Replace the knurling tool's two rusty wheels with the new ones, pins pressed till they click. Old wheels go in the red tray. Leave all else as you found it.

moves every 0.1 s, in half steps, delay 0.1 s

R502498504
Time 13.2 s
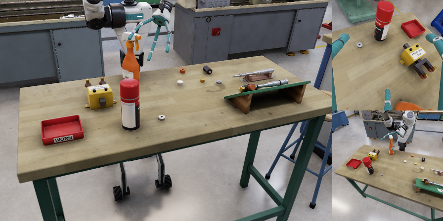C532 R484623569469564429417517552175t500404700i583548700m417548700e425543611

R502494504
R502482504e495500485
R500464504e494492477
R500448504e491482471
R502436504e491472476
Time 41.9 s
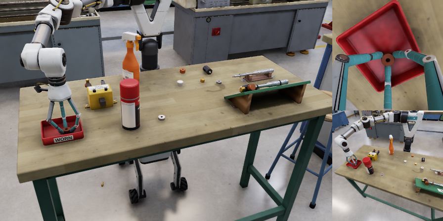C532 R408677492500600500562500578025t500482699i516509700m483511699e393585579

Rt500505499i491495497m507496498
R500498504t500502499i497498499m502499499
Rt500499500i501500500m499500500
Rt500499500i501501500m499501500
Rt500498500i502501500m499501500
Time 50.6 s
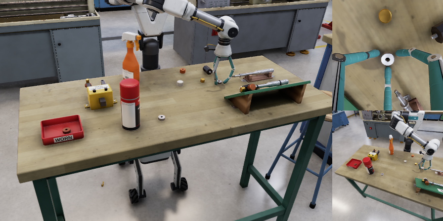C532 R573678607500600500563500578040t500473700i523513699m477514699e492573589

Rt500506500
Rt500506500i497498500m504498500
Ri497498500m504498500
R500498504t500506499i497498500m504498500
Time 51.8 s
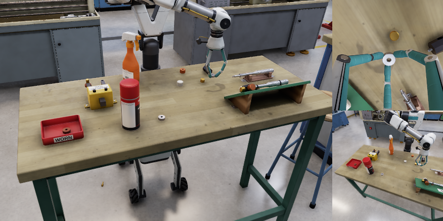C532 R560667603501600500563500578025t500484699i518510699m483509699e479562583

R381460442
R382462440
R382466440
R382466440
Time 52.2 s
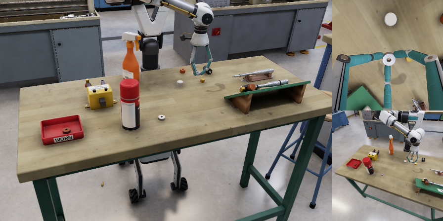C532 R537659591501600500563499578025t500484699i518510699m483510699e452555575

R379470443i485493495m514494495
R379472443
R377474447e369490507
R376476449
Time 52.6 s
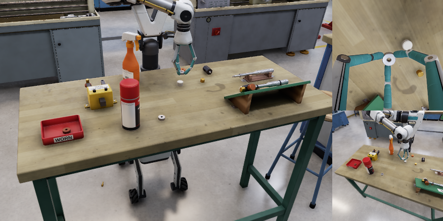C532 R517654581501600500563499578025t500484699i518511699m484510699e429553575

R374478455
R372482460
R370486465
R368490470
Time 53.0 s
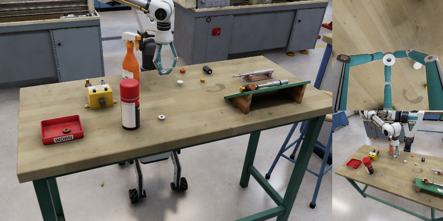C532 R495651572501600500563499578025t500484699i518511699m484510699e406554579

R367494479e371518550
R365496489499498503500
R367502502
R366508511
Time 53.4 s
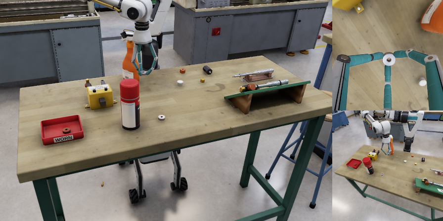C532 R475650569501600500563499578025t500484699i518511699m484510699e390556586

R368514523e370570582
R369520536e375576592
R375526549
R382530559t500508498i484494495m515494495
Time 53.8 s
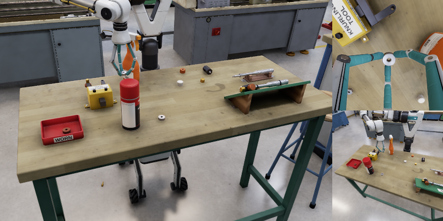C532 R449653572501600500562500578025t500484699i518511699m484510699e363569603

R393536569
R404540575
R422542571
R443540557
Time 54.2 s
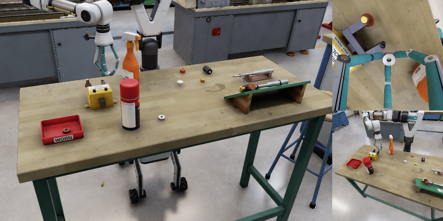C532 R430660583501600500562500578025t500484699i518511699m484510699e349582622

R468536530
R490532502
R507528481
R513522472
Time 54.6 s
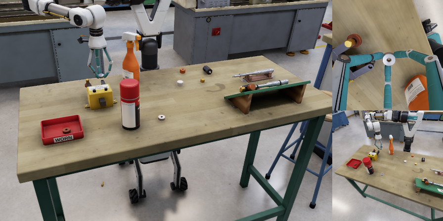C532 R424666588500600500562500578025t500484699i518511699m484510699e347586627

R512512473
R510504478i485493495m515495496
R508500483
R508498488
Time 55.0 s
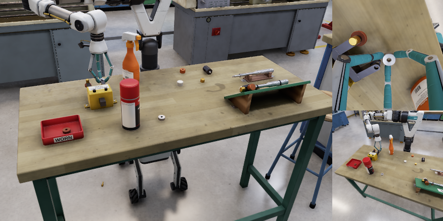C532 R426669583500600500562500578025t500484699i518511699m484510699e349583622

hold
R505496497
Rt500506498m515493495
R503498501
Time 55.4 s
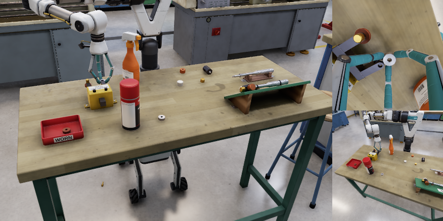C532 R427669581500600500562500578025t500485699i518511699m484511699e349583621

hold
hold
R503498492i483493494
R507498481
R509498476
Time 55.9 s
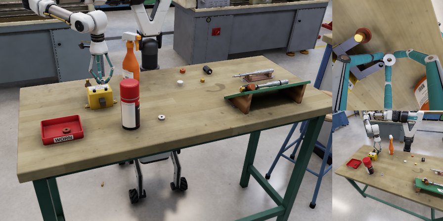C532 R427669580500600500562500578025t500484699i518511699m484511699e350582620

R509498481
R507498486
R506498493
hold
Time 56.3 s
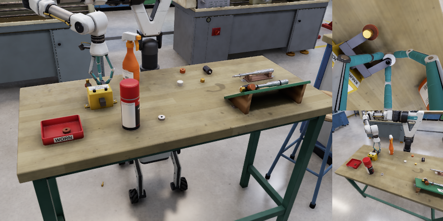C532 R428669577500600500562500578025t500484699i518511699m484511699e351581618

hold
R503498501
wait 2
R503500501t500503499i492497497m508497497
Rt500499500i499500500m500500501
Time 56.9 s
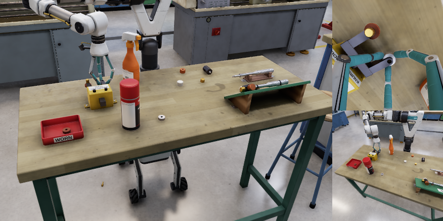C532 R428669576500600500562500578025t500484699i518511699m484511699e352581617

R501500502i501500500m499501500
Rt500498500i501501500m498501500
Rt500498500i501501500m498501500
R502496504t500497500i501501500m497501500
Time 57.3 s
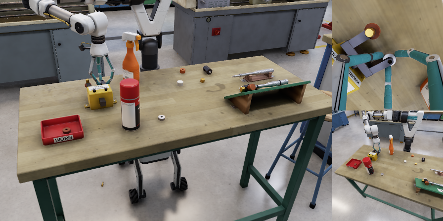C532 R428669576500600500562500578029t500482699i520513699m482512699e352581617

R502482504t500493500i504502500m496502500
R502466504t500498501i499498501m501498500
R501454502t500503500i497498500m504497499
R499448498t500512497i487492496m513491496
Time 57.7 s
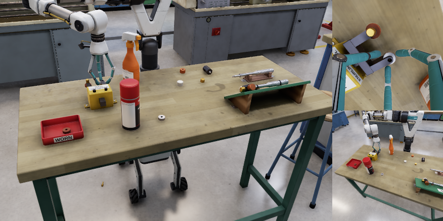C532 R428665576500600500562500578032t500479700i521512700m481511699e351581618

R488450483t500501500i498499500m501499500
R470454468t500496501i501500501
R448460464t500494502m494504502
R430466473
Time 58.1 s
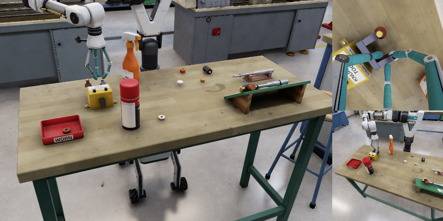C532 R424658572500600500562500578028t500479699i518510699m483510699e350581620

R430480490
R442496507
R464516512
R483532510t500503500i498499500m502499500
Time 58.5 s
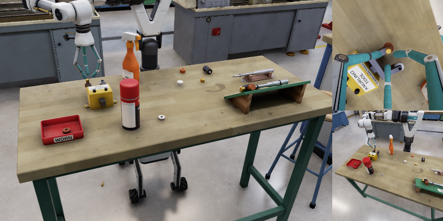C532 R413656571500600500562500578029t500479700i518510699m482511699e346585629

R496538506t500505500i496498500m504498500
R502536504t500505500i496498500
R502522504t500505500i496498500m504498500
R502510504t500505500i496498500m504498500
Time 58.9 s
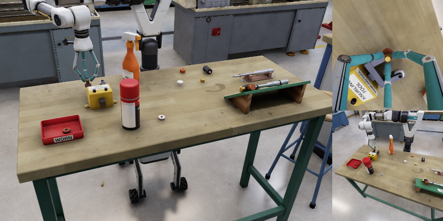C532 R412662571500600500562500578019t500485700i514508699m486508699e346586629

Rt500505500i496498500m504498500
Rt500505500i496497500m504497500
Rt500500499i496497500m499500500
Rt500506498i494496498m506496498
Rt500516494i482490492m518489492
Rt500520492i477488489m524486489
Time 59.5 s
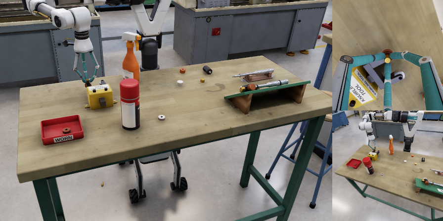C532 R412663571500600500562500578010t500489699i509505699m489507699e346586629

R503496503
R503490503t500518493
R503486503m522485489
R503482503t500520492i475486488m525483487
R503478503t500522491i472485486m528481485
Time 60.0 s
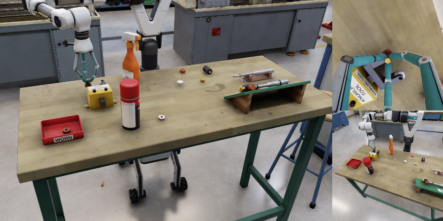C532 R412663571500600500562500578009t500490699i509505699m490507699e346586629

R503474503t500525489i469484483m532479482
R503476503i470486484
hold
Rt500524490i470487484m531477482
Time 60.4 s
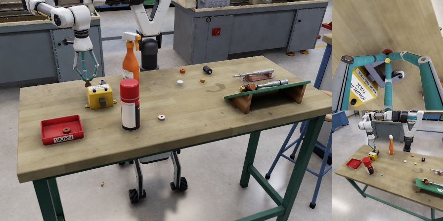C532 R412661571500600500562500578008t500491698i508503699m490508699e346586629

hold
R503478503
hold
Ri469488484m531476482
